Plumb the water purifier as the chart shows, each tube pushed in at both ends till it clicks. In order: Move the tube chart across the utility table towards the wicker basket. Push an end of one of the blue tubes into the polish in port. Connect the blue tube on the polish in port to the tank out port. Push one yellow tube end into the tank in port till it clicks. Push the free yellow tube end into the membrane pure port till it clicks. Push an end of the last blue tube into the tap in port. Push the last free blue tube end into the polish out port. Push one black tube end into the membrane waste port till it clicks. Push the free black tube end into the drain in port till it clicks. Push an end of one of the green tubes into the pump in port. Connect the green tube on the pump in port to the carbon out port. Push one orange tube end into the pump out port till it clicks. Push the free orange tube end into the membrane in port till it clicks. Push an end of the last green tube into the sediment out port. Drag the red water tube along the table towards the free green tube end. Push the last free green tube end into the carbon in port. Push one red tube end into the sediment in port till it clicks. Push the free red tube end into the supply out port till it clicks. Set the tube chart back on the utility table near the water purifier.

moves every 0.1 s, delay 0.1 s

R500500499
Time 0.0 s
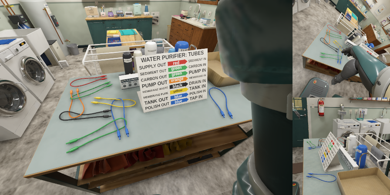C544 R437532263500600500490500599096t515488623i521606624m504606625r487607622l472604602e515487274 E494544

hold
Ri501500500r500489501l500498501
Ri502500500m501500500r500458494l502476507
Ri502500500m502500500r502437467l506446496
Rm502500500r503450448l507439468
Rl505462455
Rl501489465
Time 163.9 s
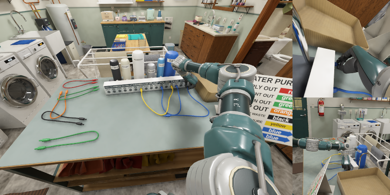C543 R576622408503599515598500482002t515536626i525552626m506553627r490541561l479540555e578555328 E464543

R500501497500495500500
hold
hold
R499500499500501500500t501514496i498492497
R498501500500502500500t500508497i499498499m500498497r500500501l500499501
Rt500497498i501511501m500508498r500500502l500499502
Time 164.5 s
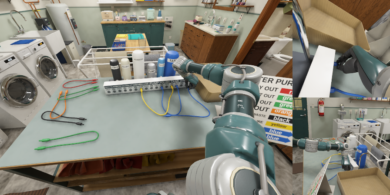C543 R577622407503599515599500486002t515535626i525552626m506553627r490540562l479540557e579555327 E464543

R498500499t500490498i500516500m500515498l500499503
R498500498t500488499i500516499m500515499r500500502
R498497496i499510499m500510500r500500502
R500487492499496501500t500496500i499504499m500503500
R502478487498490502500
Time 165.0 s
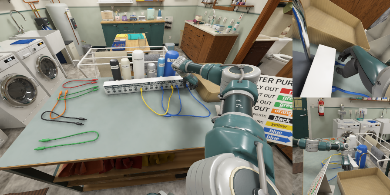C543 R576620406502599515599500487031t515524624i524570625m507570625r490540566l478539560e581555326 E464543

R505477475497485502500
R507482465496483502500
R507487462496484502500
R506490467497487501500
R503495480498493500500
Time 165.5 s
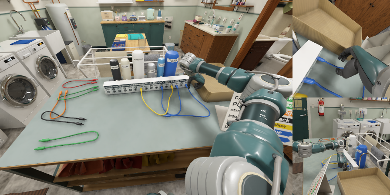C543 R579611391496600509599503513031t515524624i524570625m507570625r490540566l478539560e597559310 E464543

R500498492
R499500498499500500500
hold
R500499499
hold
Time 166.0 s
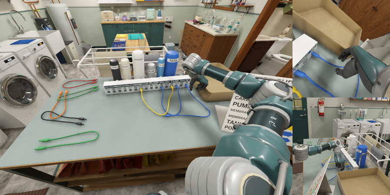C543 R579611390496600507599503515031t515524624i524570625m507570625r490540566l478539560e598559309 E464543

hold
hold
R487500495500492500500
R473501492500484500500
R463502490500477500500
R461502489500473500500
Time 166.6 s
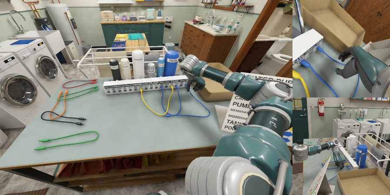C543 R570612387495600506594503534031t515524624i524570625m507570625r490540566l478539560e599560308 E464543

R463502486501470499500
R466502483501469499500
R469502481500469500500e509510484
R472501479500470500500
R475502476501470500500
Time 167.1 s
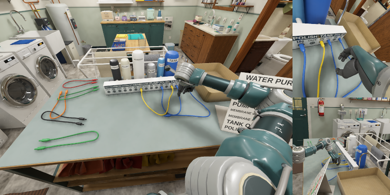C543 R552613379494600503562502578031t515524624i524570625m507570625r490540566l478539560e604563302 E464543

R477503472501470500500
R480502469500470500500
R482502467500470500500e513515470
R485502463501470500500
R487502460501471500500
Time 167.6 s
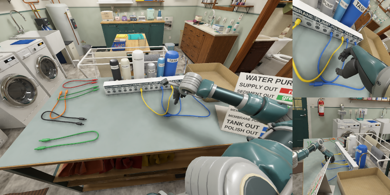C543 R542615363494600501512500599031t515524624i524570625m507570625r490540566l478539560e610570288 E464543

R490502461500477500500
R492502468500485500500e507508473
R494501481500493500500e504507484
R497501493
hold
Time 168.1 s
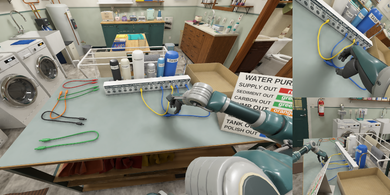C543 R539616350494600500488500599031t515524624i524570625m507570625r490540566l478539560e613573277 E464543

hold
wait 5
R499500500
R499500500500499500500
hold
hold
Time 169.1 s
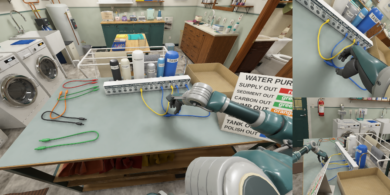C543 R539616350494600499487500599031t515524624i524570625m507570625r490540566l478539560e613573277 E464543

hold
R492507498t500504500i500496500m500495500
R485515497
R483519497t500504500i500496500m500495500
R486519498500501500500t500504500i500496500m500497500
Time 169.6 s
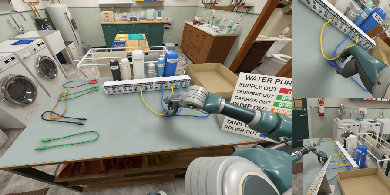C543 R535621350494600499487500599023t515527624i524566625m507565625r490540566l478539560e612571281 E464543

R491517498t500501500i500499500m499500500
R496515498t500503499i499498499m500498499r500500499l501500499
R499509499t500501500i500499500m500499500r499500500l501500500e500503499
Rt500502500i500499500m500499500r499500500
R500501499500500500500t500506499i500497500m500497499r500500498l500500498
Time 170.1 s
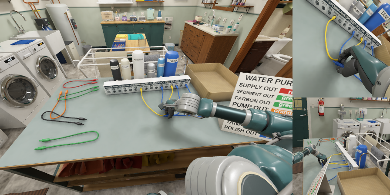C543 R533627350494600500488500599017t515531624i524564625m506562625r490540566l479539560e611571284 E464543

Rt500500501i500499500m500498500r501500500l500501500
Rt500502501i500496501m500496501l500500501
Rt500502501i500496500m500497501l500500501
Rt500505500i500495500m500495500
Rt500505500i500493500m500494500
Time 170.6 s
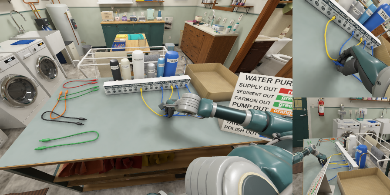C543 R533627350494600500488499599010t515535625i524561626m506559626r491540566l479539560e612571284 E464543

Rt500501500
Ri500492499m500499499
Rt500504499i499495498m500496498
Rt500511497i498494498m499493497r499500499l500500499
Rr499500497l500500497
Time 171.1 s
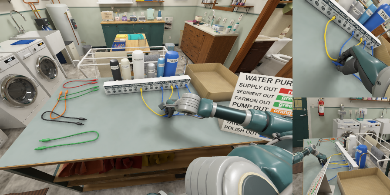C543 R533627350494600500488499599007t515535625i524556626m507557626r490540565l478539559e612571284 E464543

Ri499495498
R500502498t501510497r500500497
Rr500501498l501501498
hold
hold
R500500498
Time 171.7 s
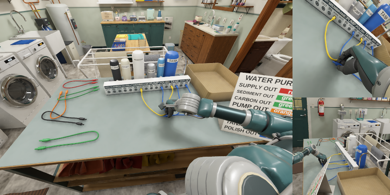C543 R533627350494600500488499599006t514536625i524555626m506557626r490541561l479540555e612571284 E464543

R500498497
R501497490
R502499484
R502503482m500496498r500500499
R501505485
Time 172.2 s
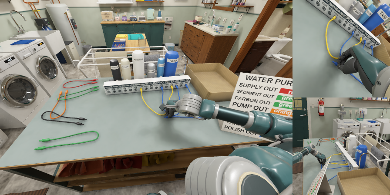C543 R533626345494600500488499599000t515541623i523552624m506555625r490541561l479540555e613572280 E464543

R500505490t501500500i500502500m500499499r500500501l500500501
Rt500494501i500507501m500504500r500500502l500500502
Rt500489501i501510501m500508500r500501504l500500503
Rt500488501i501510501m500508500l500500502
Rt500489501i500506500r500500502
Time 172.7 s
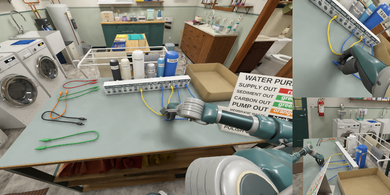C543 R534627343494600499488500599014t515533624i524562625m506562625r490542564l478540558e613572279 E464543

Rt500496500i500502500l500499501
Rt500500501r500499501
Rt500501500
R499500500t500501500r500499501l501500501
R499500501
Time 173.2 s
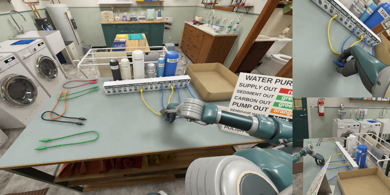C543 R533628343494600499488500599019t515530624i524564625m506564625r490540566l479539559e613572279 E464543

R499501501
R499503501
R499505500
R500505499
R500505499
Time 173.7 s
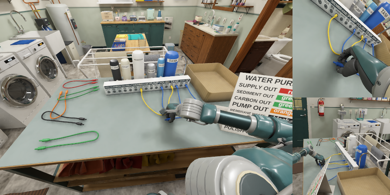C543 R533628344494600500488500599019t515530624i524564625m506564625r490540566l479539560e613571280 E464543

R500505499m501500501
hold
hold
Rt500504500i500495500m500496501
hold
Rt500505500i500495500
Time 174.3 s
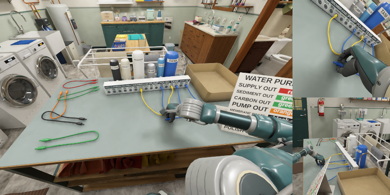C543 R533628344494600500488499599015t515530625i524559625m506560625r490540566l479539560e613571280 E464543

Rt500506500i500495500m500496500
Rt500507499i500495500m500495500
Rt500507499i500494500m500498500
Rt500507498i499498499
Rt501515496i498495498m499496498r500500498l500500498
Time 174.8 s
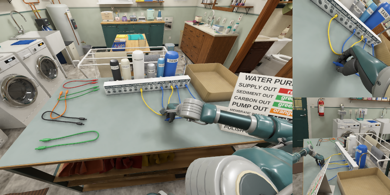C543 R533628344494600500488500599011t515531625i525555626m507558625r490540566l479539560e613571280 E464543

Rt502522492i497492496m499492496r500500497
Rt502524492i498491496m499491496r500500497l501500497
Ri498490496r500500497
Rr500500497l501500498
Rr500500497l500500498
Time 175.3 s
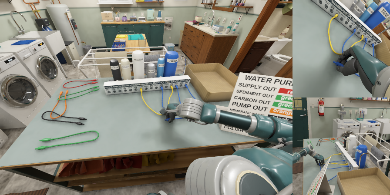C543 R533628344494600499488500599009t515533625i523555625m506557625r490540562l479539556e613571280 E464543

Rr500500497l500500498
hold
R500504501t501512496i499495498m500496498r500500499
R500503501t500500499i500499500m500499500r500500501l500500501
R500502501t500499500i500501500m500501500e501504497
R500500500t500499500i500502500m500502500
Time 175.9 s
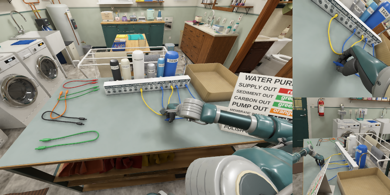C543 R533628344494600499488500599011t515531624i524556626m506557624r490540560l479539555e613572280 E464543

R500499498500499500500t500499500i500503500m500503500
R501499498501496500500t500498500i500503500m500503500
R501500497501495500500t500496500i500503500m500504500
R501501498t500499500i500505500r500500502l500500502
R500502499500499500500t500501500
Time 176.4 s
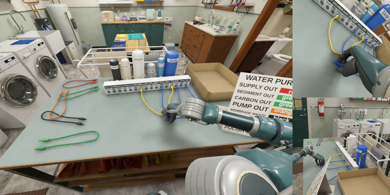C543 R534628343494600499483500599019t515528625i524561625m506563625r490540561l479539556e613572277 E464543

Rr500500502
R499502499r500500502l500500501
hold
Rt500507500i500495500m500496501r500501503l501500503
hold
Ri500494500
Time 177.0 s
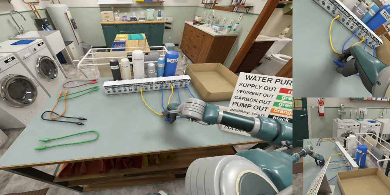C543 R534628343494600499483500598016t515530625i524561626m506562625r491540565l479539559e614572277 E464543

Rt500507499i500494500m500495500
Rt500502499i500496500m501500500
Rt500510497i499496498m500497498r500500499l500500499
Rt501517494i498493497m500494497r499500497l500500497
Rt502523492i498491496m499491496
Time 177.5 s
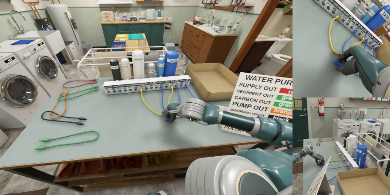C543 R534628343494600499483499598010t515533625i524557626m506560625r491541566l479540559e614572277 E464543

Rr500500497l500500497
Ri498490496r500500497
Rl501501498
Rr500500497l501501498
hold
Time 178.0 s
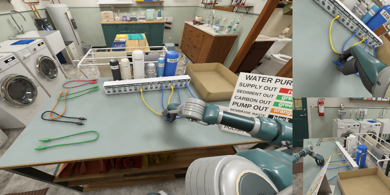C543 R534628343494600499483500598009t515535625i523558626m506559625r490540560l479540555e614572277 E464543

R503496502r500501497l500500498
R508483507500502500500
R516476514500509500500t502520492r500501497l500500498e501504494
R525479521499520500500e499505501
R530486525499528500500e497504508
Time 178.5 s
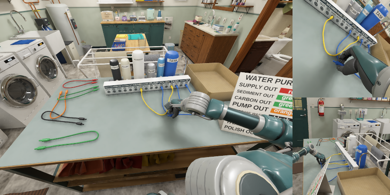C543 R541621348493600499496500600008t515535624i523558626m506559625r490541557l479541552e614573276 E464543

R529491525499531500500t502520493m500491496r499501499l500501499
R527494523500531500500
R525496521500531500500
R524496520499531500500e494496521
R524497520499531499500e492495524
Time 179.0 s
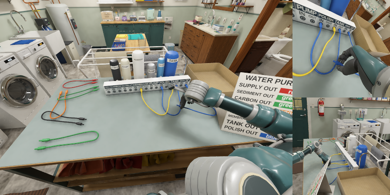C543 R555618361492600502550502586009t515535624i523558626m506559625r490542556l478542551e611571284 E464543

R524497520500531499500e492494523
R524497520500530500500e491491523
R525496520500530501500e491492521
R526496521500531500500e489492523
R527496522500531500500
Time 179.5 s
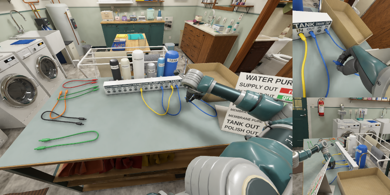C543 R568616372494600506588503547009t515535624i523558626m506559625r490542556l478542551e607567296 E464543

R529496524500530500500
R529496523500526500500
R526496521500519500500
R519497514500511500500
R509498506
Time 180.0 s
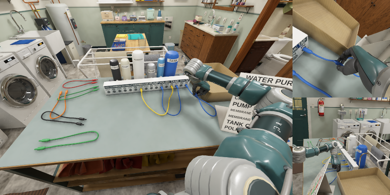C543 R582615384496600507600504508009t515535624i523558626m506559625r490542556l478542551e601562305 E464543

hold
hold
hold
R500499499
B500501500
B504508500
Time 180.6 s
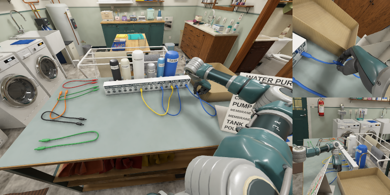C543 R582615384496600507600504508009t515535624i523558626m506559625r490542556l478542551e601562305 E464543

B511519500
B520533500
B526544500
B530551500
B531551500
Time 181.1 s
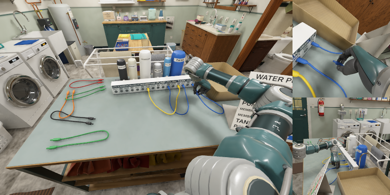C543 R582614384496600508600503508009t515535624i523558626m506559625r490542556l478542551e604562306 E464543

B528547500
R502501499500501500500 B523539500
B516527500
B508513500
hold
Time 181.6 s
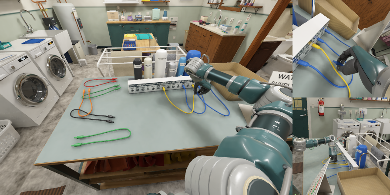C543 R584614384496600508600503507009t515535624i523558626m506559625r490542556l478542551e603562305 E464543

hold
hold
hold
hold
hold
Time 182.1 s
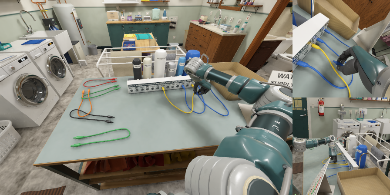C543 R582614384496600508600503507009t515535624i523558626m506559625r490542556l478542551e601562306 E464543

hold
hold
R498505512
R496511525499499500500
R494514534498499499500
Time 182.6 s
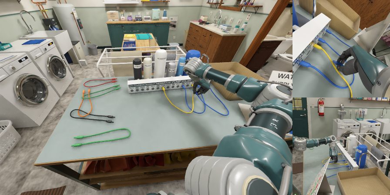C543 R582617389496600507600504507009t515535624i523558626m506559625r490542556l478542551e598559310 E464543

R494513534498499499500
R495509530t503520493i498489496r500501500
R496506523
R498502512
hold
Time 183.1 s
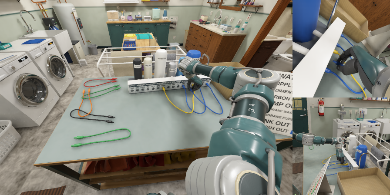C543 R579622403497600504600503508009t515535624i523558626m506559625r490543556l478542551e586555321 E464543

hold
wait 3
R500499498
hold
R501498498
hold
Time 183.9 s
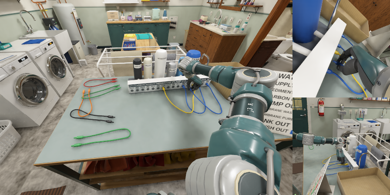C543 R580622403497600505600503508009t515535624i523558626m506559625r490543556l478542551e586555321 E464543

R500499498
hold
R499499501
R498499505
R497499508500499500500
R498499508
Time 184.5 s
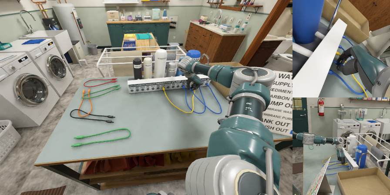C543 R579622405496600505600503509009t515535624i523558626m506559625r490543556l478542551e584555323 E464543

R499499507
R499499505
R499499503
hold
hold
